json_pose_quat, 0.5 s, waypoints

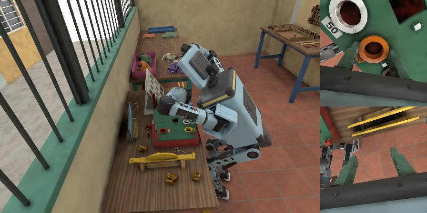R 402 -330 301, 0 0 -100, 34 -94 0, 66. L 334 19 99, -1 0 -100, 91 -42 0, 57. Base. Camera 63 1210 1065, 30 -75 -58, -94 -32 -8
{"right": {"position": [0.402, -0.330, 0.301], "rotation": [0.002, 0.985, 0.174, -0.002], "gripper": 0.066}, "left": {"position": [0.334, 0.019, 0.099], "rotation": [0.001, -0.844, -0.537, 0.003], "gripper": 0.057}, "base": [0.000, 0.000, 0.000]}

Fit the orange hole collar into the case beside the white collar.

{"right": {"position": [0.402, -0.329, 0.301], "rotation": [0.000, 0.985, 0.171, 0.002]}, "left": {"position": [0.334, 0.019, 0.091], "rotation": [0.000, -0.844, -0.537, 0.002], "gripper": 0.047}}
